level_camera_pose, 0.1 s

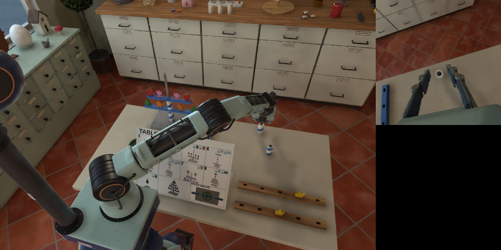R 305 967 927, 17 86 49, 95 0 -33, 51. Base. Camera 1065, -6 72 69, 100 8 0
R576742482517586549595500467051 B500500500

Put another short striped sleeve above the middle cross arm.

R576747482517586549594500467051
